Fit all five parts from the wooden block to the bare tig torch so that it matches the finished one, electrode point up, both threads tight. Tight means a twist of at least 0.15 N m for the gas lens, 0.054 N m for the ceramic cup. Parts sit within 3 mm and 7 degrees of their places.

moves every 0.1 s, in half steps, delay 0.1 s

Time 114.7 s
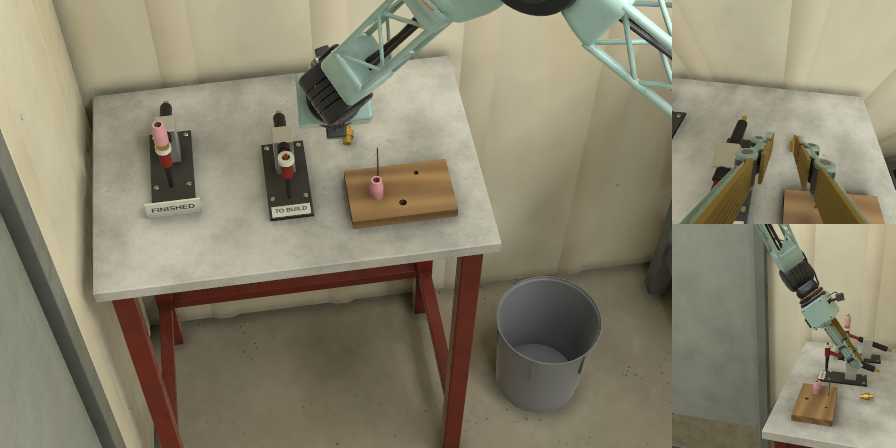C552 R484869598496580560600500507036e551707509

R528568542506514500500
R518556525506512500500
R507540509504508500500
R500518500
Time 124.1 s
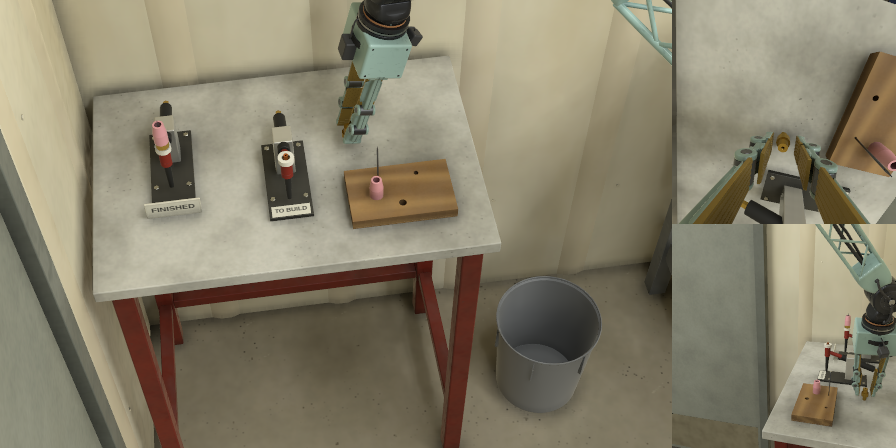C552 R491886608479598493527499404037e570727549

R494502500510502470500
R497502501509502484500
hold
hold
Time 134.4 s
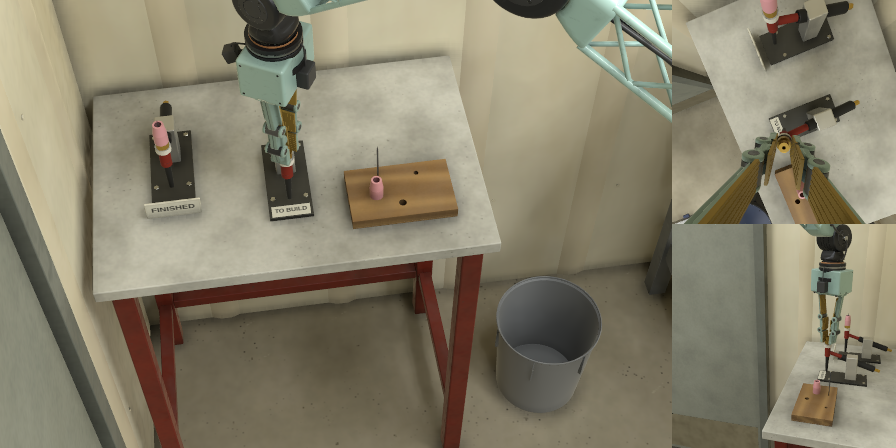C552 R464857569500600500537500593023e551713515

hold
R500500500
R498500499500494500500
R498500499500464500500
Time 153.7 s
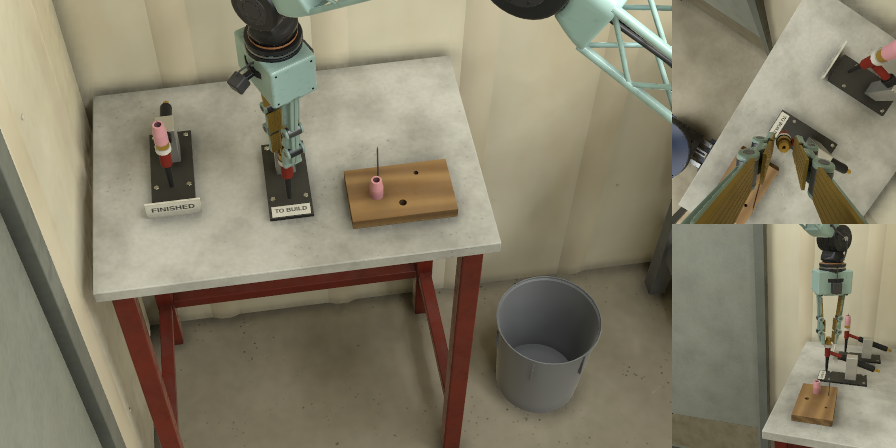C552 R464858569500600500440500580032e550713515

R500500500500420500500
R500500500500420500500
R500500500500420500500
R500500500500420500500
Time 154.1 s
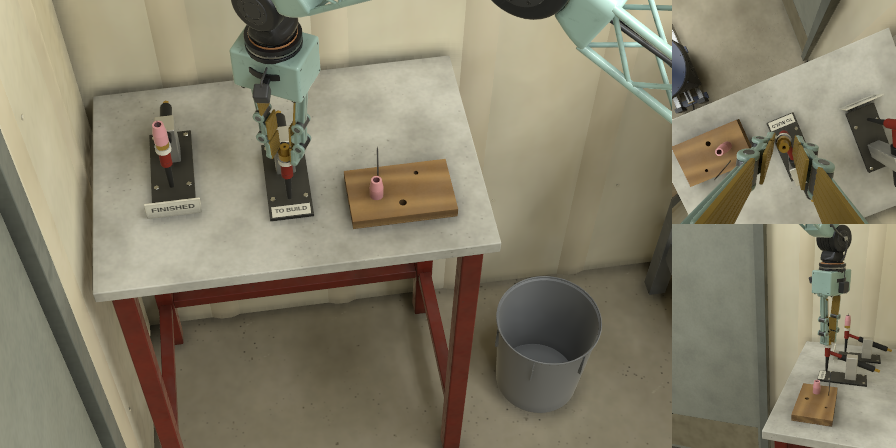C552 R464858569500600500405500531032e550713515

R500500500500420500500
R500500500500420500500
R500500500500420500500
R500502500500420500500
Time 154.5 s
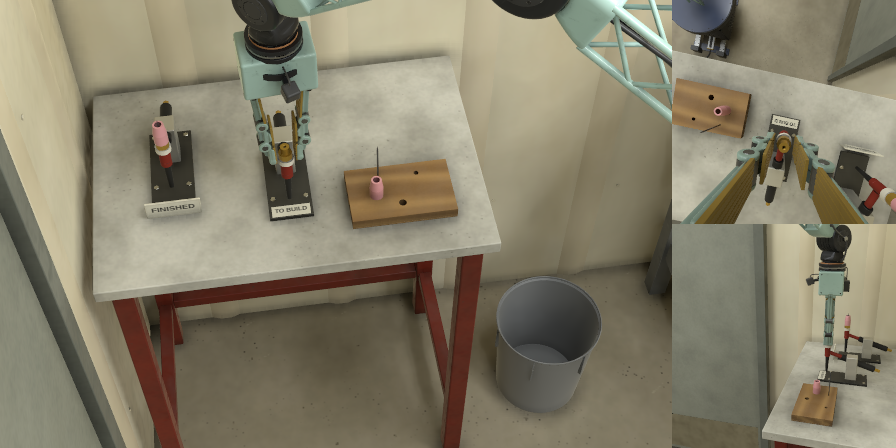C552 R464858569500600500404500471032e550713515

R500502500500420500500
R500500500500420500500
R500498500500422500500
R500500500500422500500
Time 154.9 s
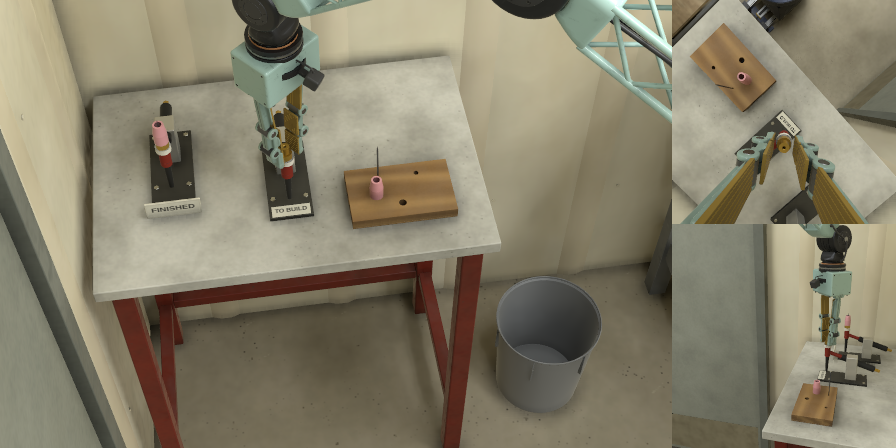C552 R464858569500600500438500421032e550713515

R500500500500420500500
R500500500500418500500
R500500500500420500500
R500500500500420500500
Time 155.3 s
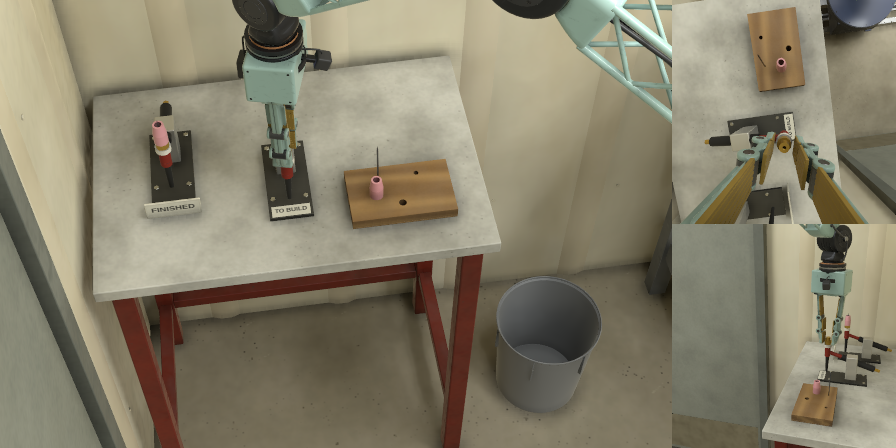C552 R464858569500600500494500400032e551713515

R500500500500420500500
R500500500502420501500
R500500500502420501500
R501500498500420500500
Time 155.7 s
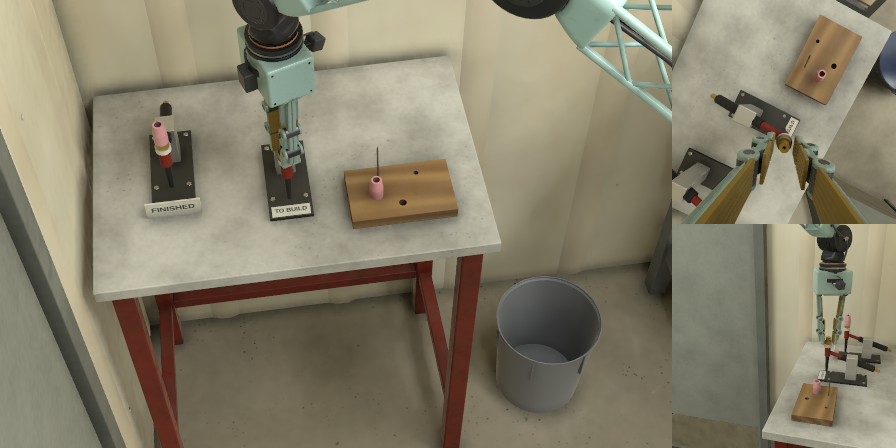C552 R464858569500600500552500415033e550713515

R500500500500420500500
R500500500500420500500
R500500500500420500500
R500500500500420500500
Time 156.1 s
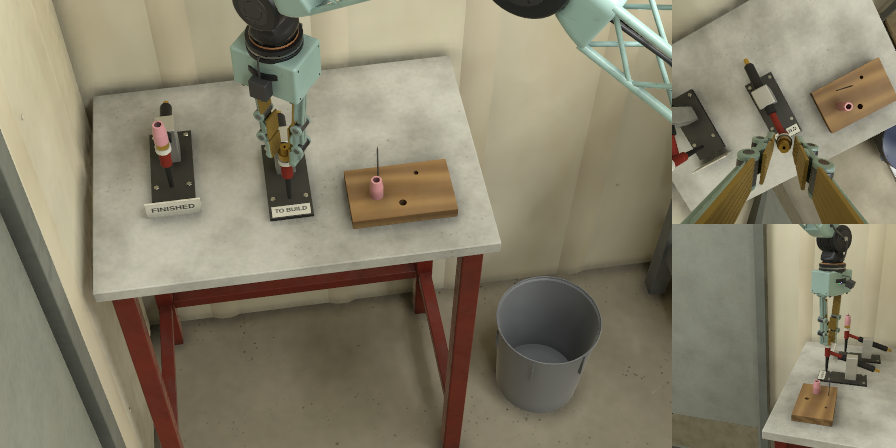C552 R464858569500600500592500460033e551713515

R500500500500422500500
R500500500500420500500
R500500500500420500500
R500500500500444500500
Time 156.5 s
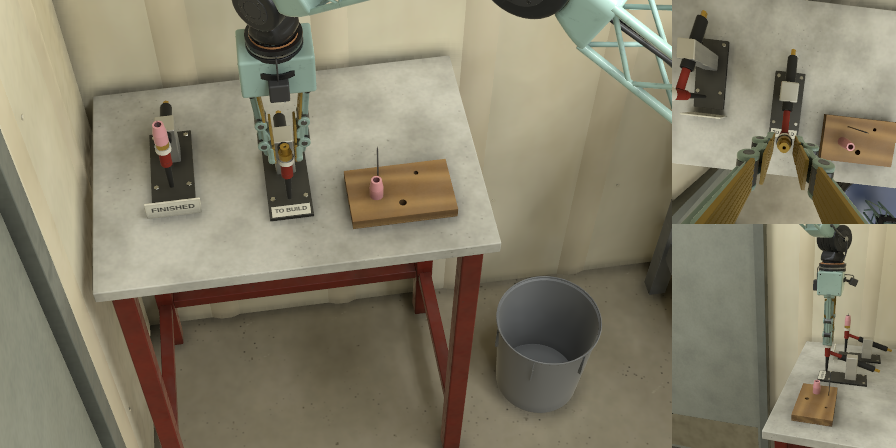C552 R464858569500600500598500520032e550713515

R500500500500478500500
hold
R500500500500500500484
hold
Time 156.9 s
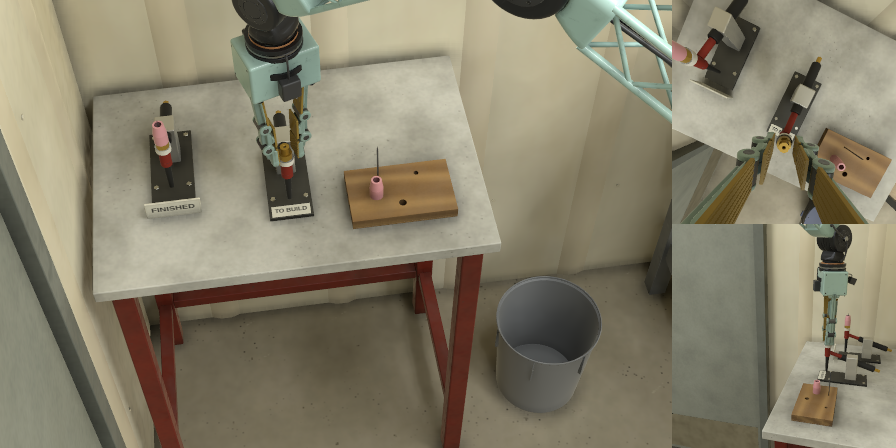C552 R464858569500600500590500544033e550713515

hold
hold
hold
hold
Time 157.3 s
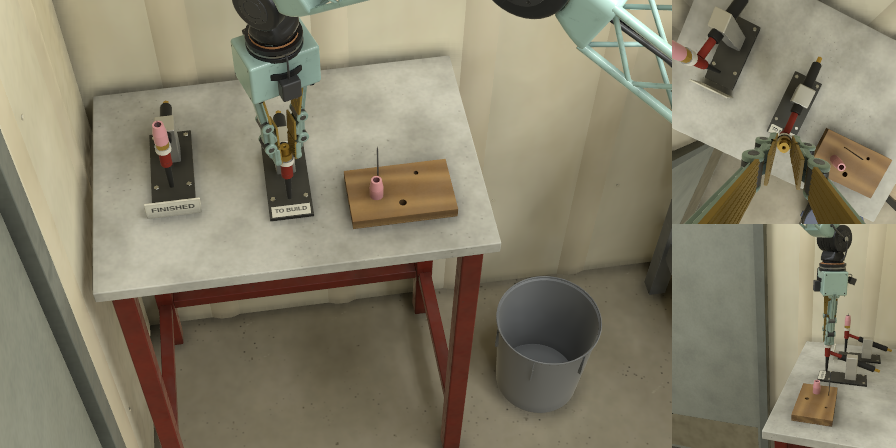C552 R464858568500600500590500544023e550713515

R500500500500502500492
hold
hold
R500500500500532500500
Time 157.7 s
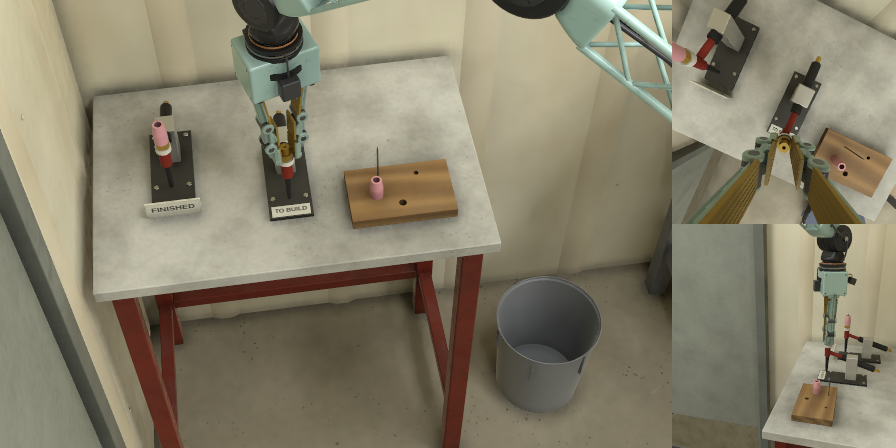C552 R464858568500600500590500543022e550713515

R500500500500566500500
R500500500500580500500
R500500500500580500500
R500500500500580500500
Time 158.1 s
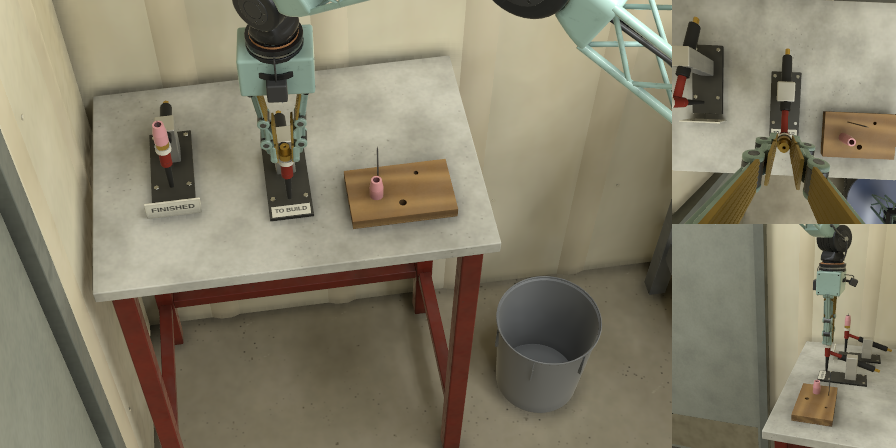C552 R464858568500600500600500497022e550713515

R500500500500580500500
R500500500500580500500
R500500500500580500500
R500500500500580500500
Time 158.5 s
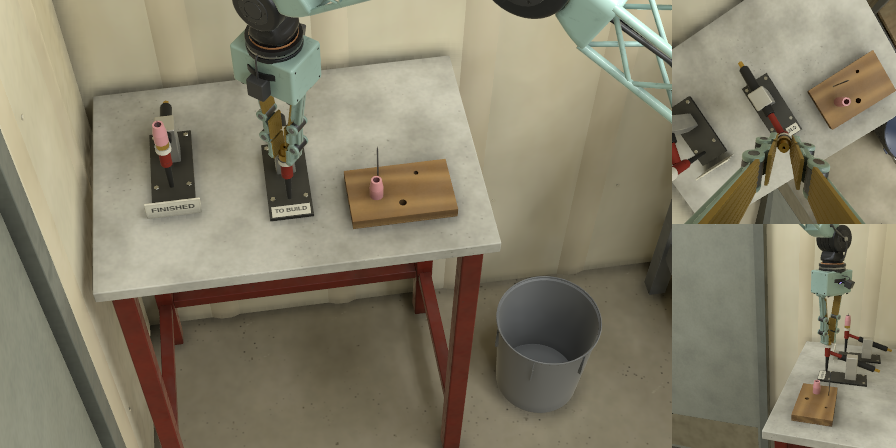C552 R464858568500600500580500441022e551713515

R500500500500580500500
R500500500500580500500
R500500500500580500500
R502500501500580500500
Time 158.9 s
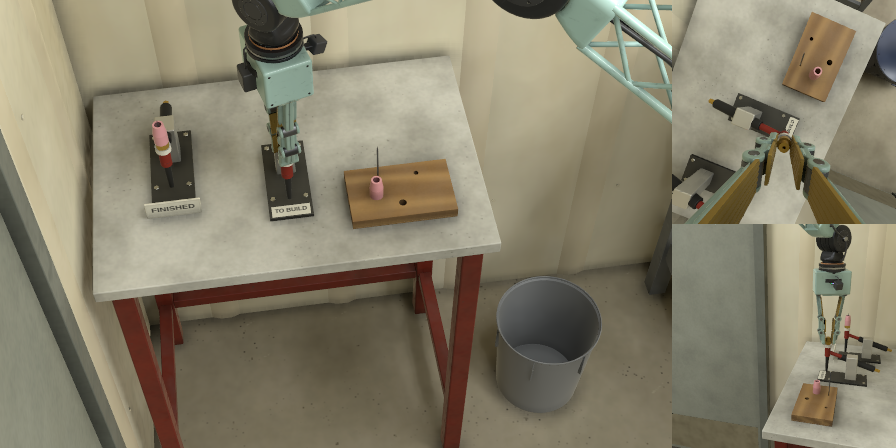C552 R464858568500600500532500405022e550713515

R502500501500580500500
R500500500500580500500
R500500500498580499500
R500500500498580499500
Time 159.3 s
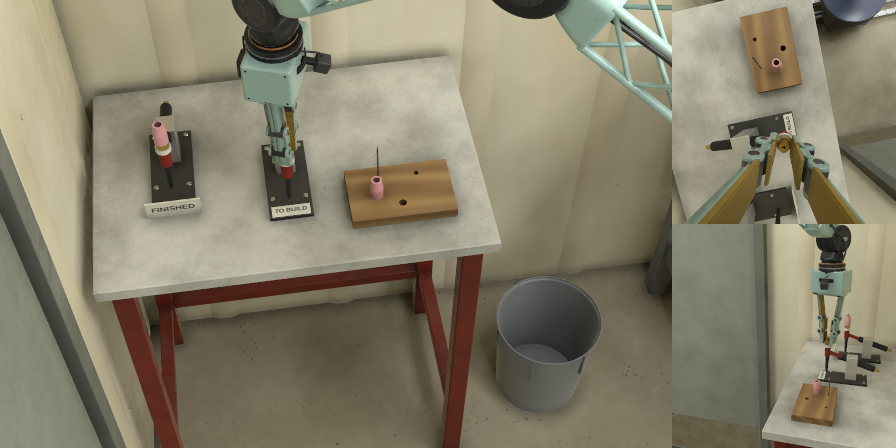C552 R464858569500600500472500404022e550713515

R502500501500580500500
R502500501502580501500
R500500500500580500500
R500500500498580499500
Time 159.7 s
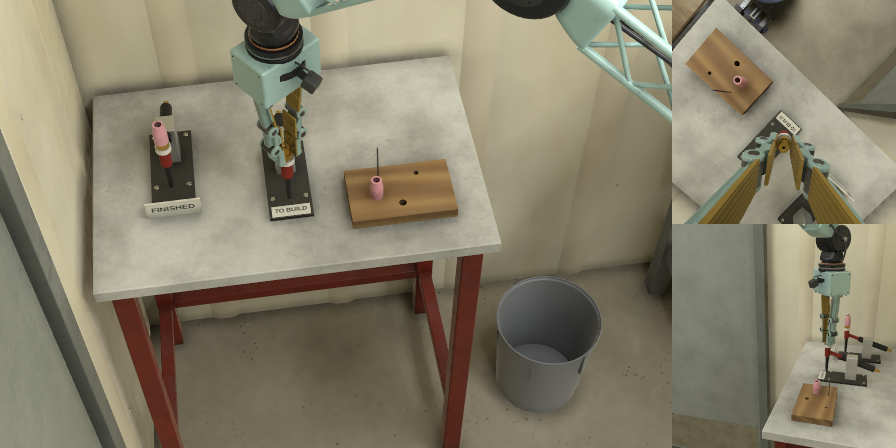C552 R464858569500600501422500437022e550713515

R500500500498580499500
R500500500502580501500
R500500500502580501500
R500500500500580500500
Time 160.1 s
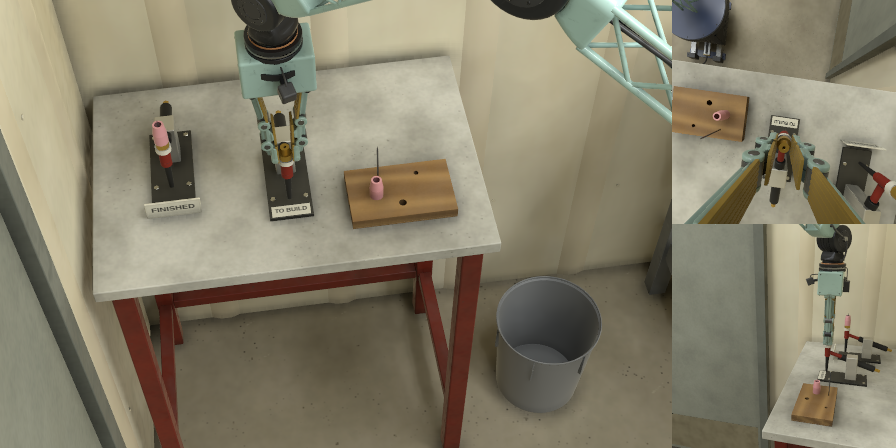C552 R464858569500600500400500493022e550714515

R500500500497580501500
R500500500499580502500
R500500500500580500500
R500500500501580498500
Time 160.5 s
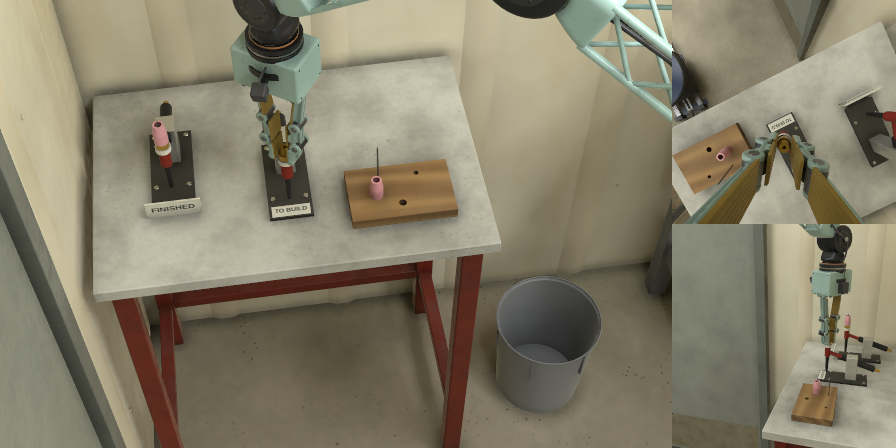C552 R464858569500600500414500551022e551713515

R500500500500582500500
R500500500500580500500
R500500500500580500500
R500500500500580500500
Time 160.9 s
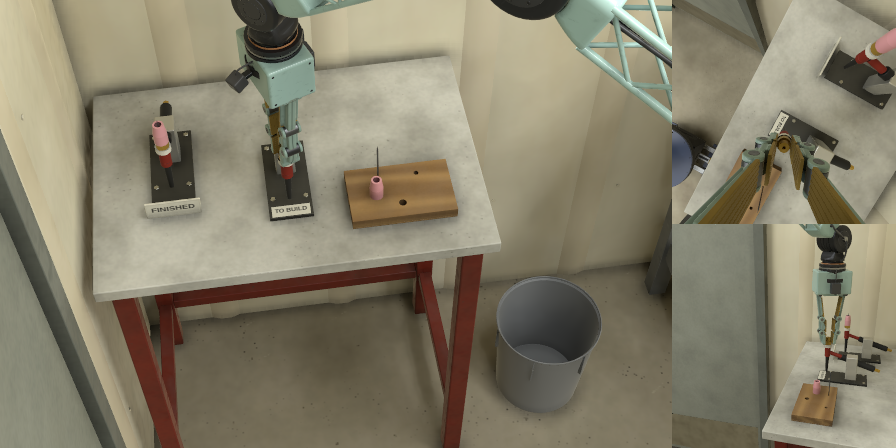C552 R464858569500600500459500591022e550714515

R500500500500580500500
R500500500500580500500
R500500500500580500500
R500500500500560500500
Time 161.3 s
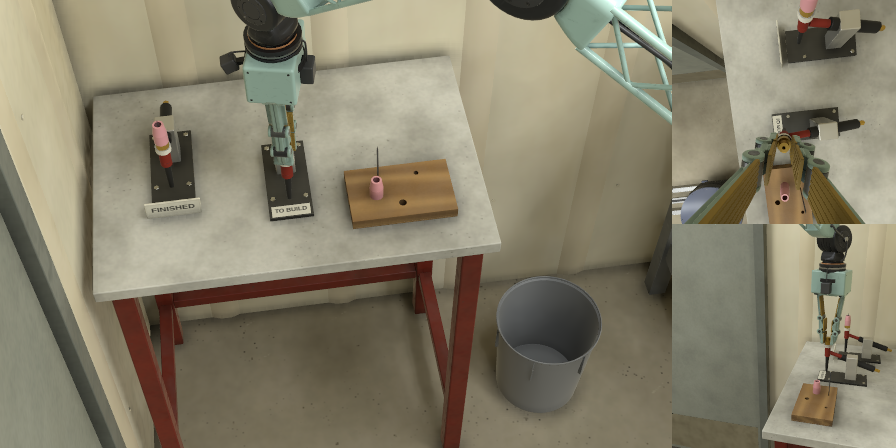C552 R464858569500600500518500598022e550714515

R500500500500526500500
hold
hold
R500500500500500500510
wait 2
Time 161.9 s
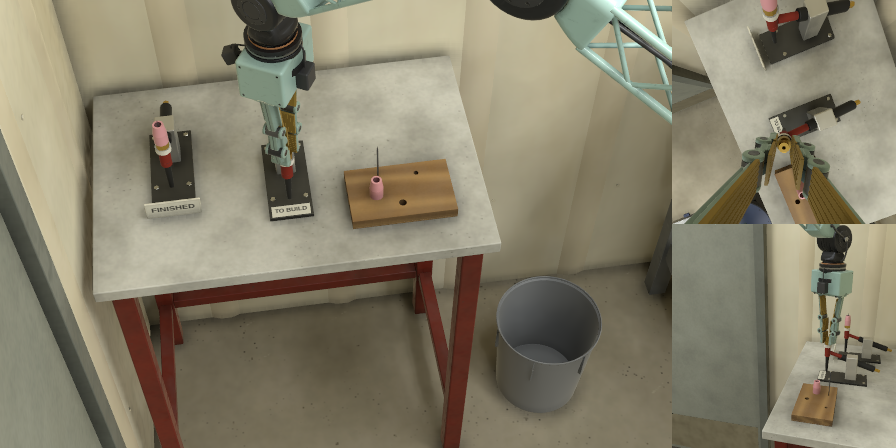C552 R464858569500600500537500593022e550714515

hold
hold
hold
R500500500500492500500
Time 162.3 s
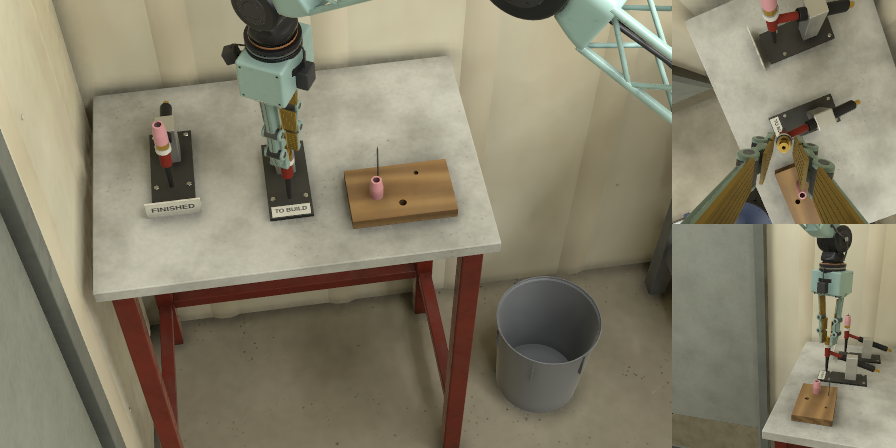C552 R464858569500600500537500593033e550714515

R500500500500462500500
R500500500500432500500
R500500500500418500500
R500500500500418500500
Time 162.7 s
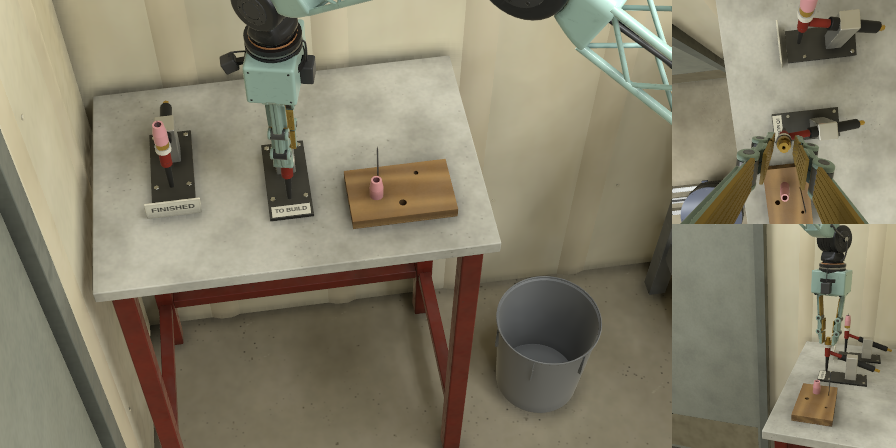C552 R464858569500600500503500600033e550714515

R500500500500418500500
R500500500500418500500
R500500500500418500500
R500500500500418500500
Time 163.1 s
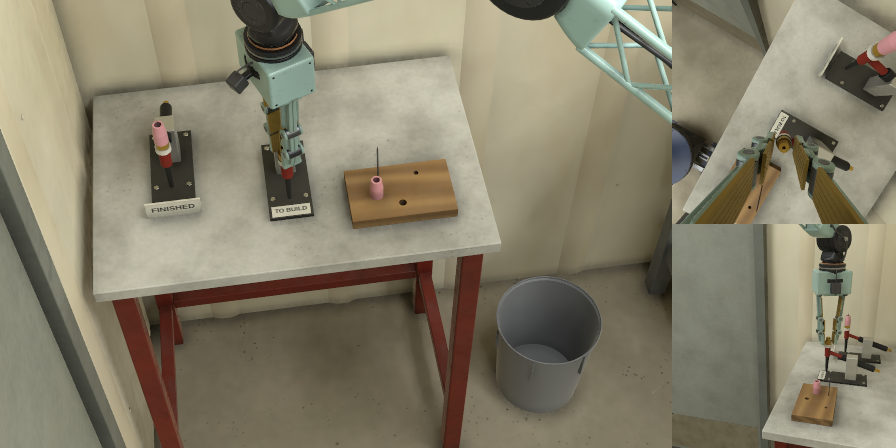C552 R464858569500600500444500583033e550714515

R500500500500418500500
R500500500500418500500
R500500500500418500500
R500500500500418500500
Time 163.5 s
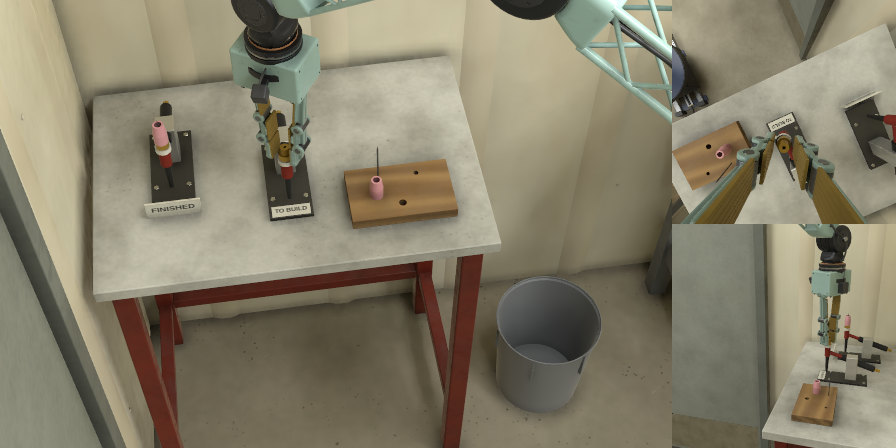C552 R464858569500600500406500534033e550713515

R500500500500418500500
R502500501500420500500
R502500501500420500500
R500500500500418500500
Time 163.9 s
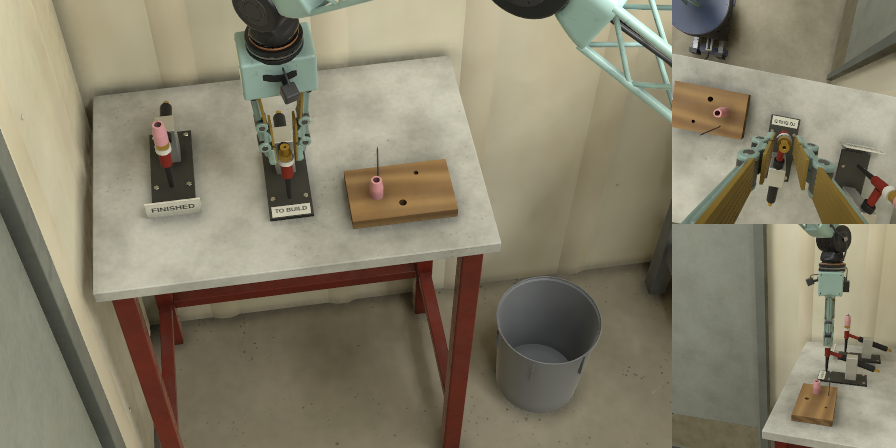C552 R464858569500600500404500474033e550713515

R498500499500418500500
R500500500500418500500
R500500500500418500500
R500500500500418500500
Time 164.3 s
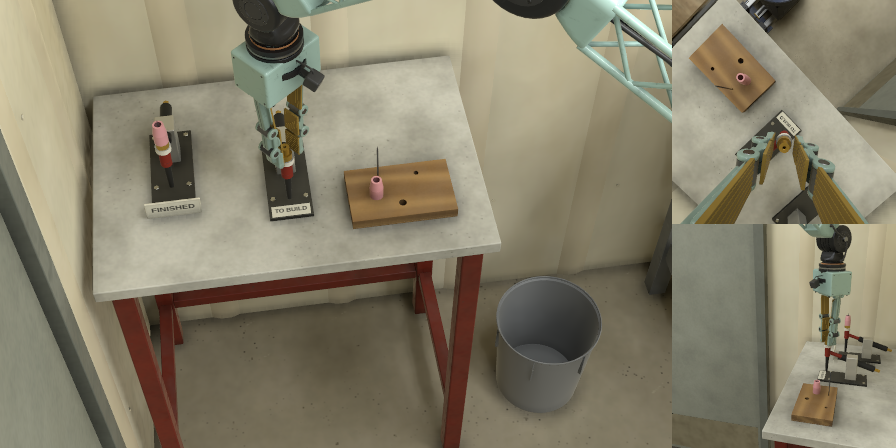C552 R464858569500600500437500422033e551713515

R500500500501418498500
R500500500501418498500
R500500500500418500500
R500502500500418500500
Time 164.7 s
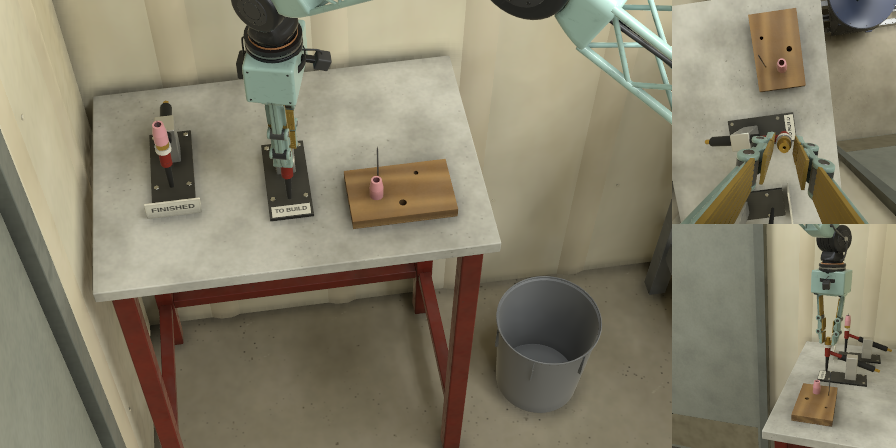C552 R464858569500600500495500400033e550713515

R500500500500418500500
R501500498500418500500
R500500500500418500500
R500500500500420500500
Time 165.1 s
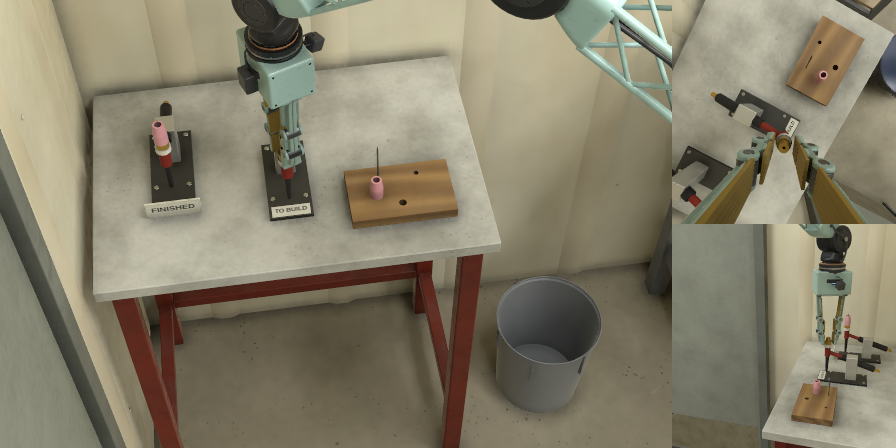C552 R464858568500600500554500416033e550713515

R500500500500418500500
R500500500500418500500
R500500500500420500500
R500502500500420500500
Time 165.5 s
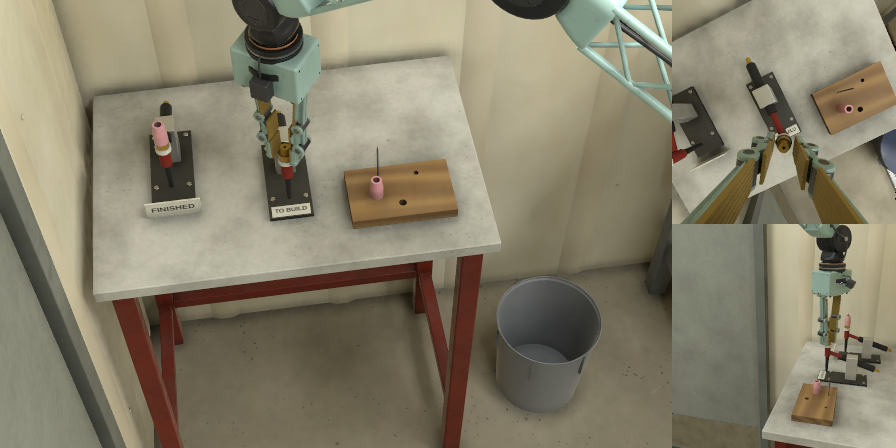C552 R464858569500600500593500463033e550713515

R500500500500418500500
R500498500500418500500
R500500500500418500500
R500500500500418500500
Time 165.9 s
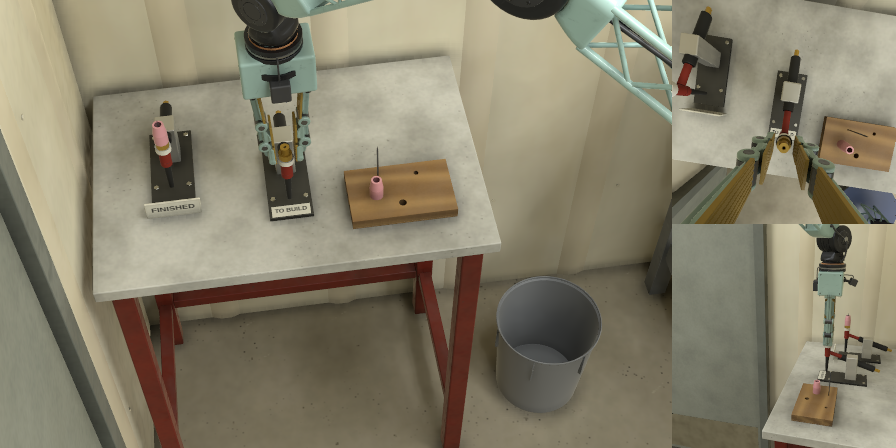C552 R464858569500600500597500524033e550713515

R500500500500444500500
R500500500500476500500
hold
R500500500500502500484
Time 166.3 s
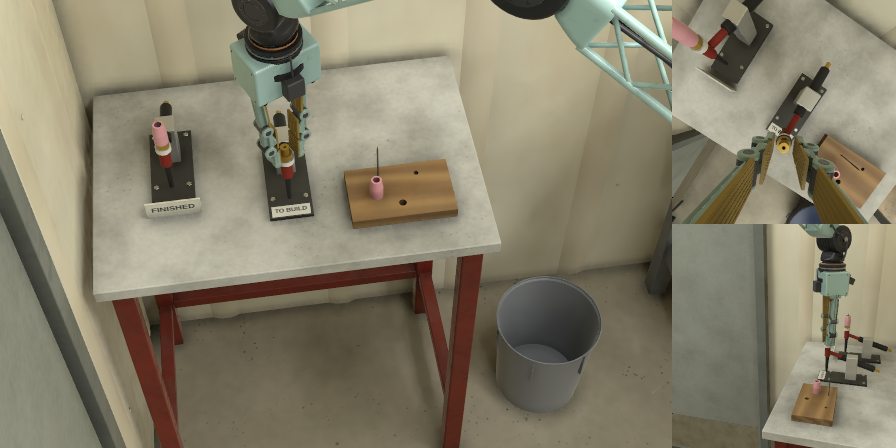C552 R464858569500600500583500555033e550713515

hold
hold
hold
hold
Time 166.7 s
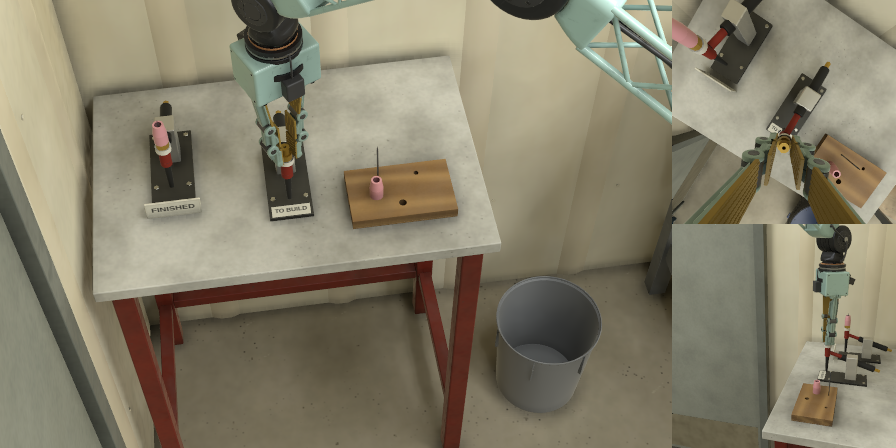C552 R464858568500600500584500555023e550714515

hold
R500500500500532500493
R500500500500566500500
R500500500500580500500
R500500500500580500500
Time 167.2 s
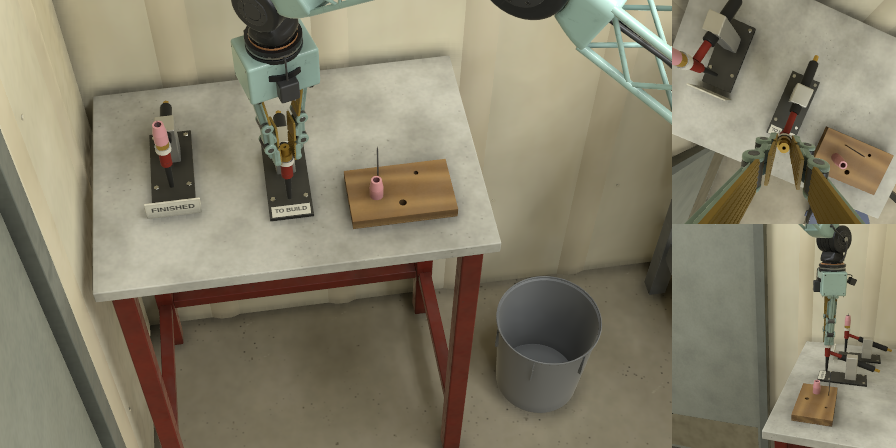C552 R464858568500600500594500533022e550714515

R500500500500580500500
R500500500500580500500
R500500500500580500500
R500500500500580500500
